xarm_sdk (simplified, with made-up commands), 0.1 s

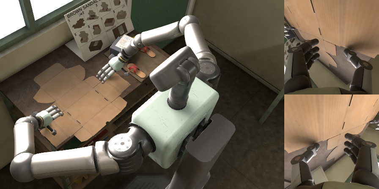R 614 -186 883, 24 63 -74, -19 78 60, 68, tips 0 -43 145, 23 43 147, 0 43 147, -23 43 147. L 609 188 884, 23 -63 -74, 18 78 -61, 69, tips 0 44 145, 23 -42 147, 0 -42 147, -23 -42 147. Base. Camera -224 608 2348, 34 -47 -81, -74 -67 8
right.set_servo_cartesian([614.1, -185.9, 882.8, 141.2, 17.7, -180.0])
right.set_gripper_position(461)
right.move_thumb(0.0, -43.2, 144.6)
right.move_index(23.0, 42.9, 146.6)
right.move_middle(0.0, 42.9, 146.6)
right.move_ring(-23.0, 42.9, 146.5)
left.set_servo_cartesian([608.8, 187.6, 883.7, -140.7, 17.0, -179.6])
left.set_gripper_position(462)
left.move_thumb(0.0, 43.9, 144.7)
left.move_index(23.0, -42.4, 146.8)
left.move_middle(0.0, -42.4, 146.8)
left.move_ring(-23.0, -42.4, 146.8)
base.move(0.0, 0.0, 0.0)

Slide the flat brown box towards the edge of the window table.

right.set_servo_cartesian([583.8, -184.8, 879.0, 140.6, 16.6, -179.1])
right.set_gripper_position(506)
right.move_thumb(0.0, -50.2, 144.6)
right.move_index(23.0, 42.4, 146.7)
right.move_middle(0.0, 42.4, 146.7)
right.move_ring(-23.0, 42.4, 146.7)
left.set_servo_cartesian([577.8, 189.7, 881.9, -140.1, 16.6, -178.7])
left.set_gripper_position(481)
left.move_thumb(0.0, 46.9, 145.7)
left.move_index(23.0, -42.7, 146.8)
left.move_middle(0.0, -42.7, 146.8)
left.move_ring(-23.0, -42.7, 146.8)
base.move(-0.1, 0.0, 0.0)
